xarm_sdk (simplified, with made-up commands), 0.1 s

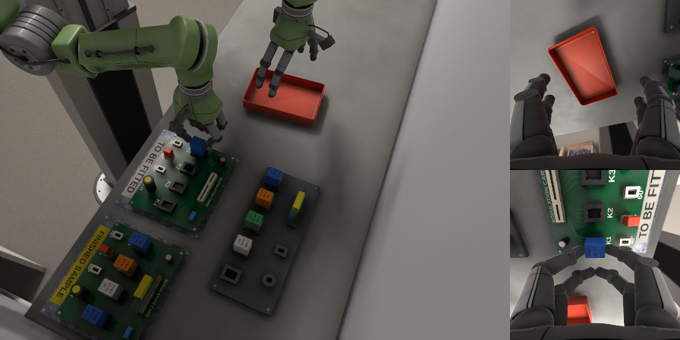R 373 -47 64, 0 0 -100, -95 -31 0, 28, tips 18 -21 146, 18 23 146, -18 7 142, -18 -7 142. L 421 180 128, 0 0 -100, 0 -100 0, 126, tips 18 74 147, 18 -74 147, -18 -74 147, -18 74 147. Base. Camera 760 -361 766, -30 40 -87, 75 66 4
right.set_servo_cartesian([373.4, -47.4, 63.9, -180.0, -0.2, -71.9])
right.set_gripper_position(188)
right.move_thumb(18.1, -21.3, 146.2)
right.move_index(18.4, 22.7, 146.2)
right.move_middle(-18.4, 7.0, 141.8)
right.move_ring(-18.4, -7.3, 141.6)
left.set_servo_cartesian([421.0, 180.1, 127.6, -180.0, 0.1, 0.0])
left.set_gripper_position(850)
left.move_thumb(18.4, 74.0, 146.6)
left.move_index(18.4, -74.1, 146.5)
left.move_middle(-18.4, -74.1, 146.5)
left.move_ring(-18.4, 74.1, 146.5)
base.move(0.0, 0.0, 0.0)

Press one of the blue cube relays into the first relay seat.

right.set_servo_cartesian([375.2, -47.8, 76.4, -180.1, -0.3, -71.9])
right.set_gripper_position(236)
right.move_thumb(18.1, -26.3, 146.2)
right.move_index(18.4, 27.7, 146.2)
right.move_middle(-18.4, 15.0, 142.8)
right.move_ring(-18.4, -15.3, 142.6)
left.set_servo_cartesian([421.3, 180.2, 127.4, -180.0, 0.1, 0.0])
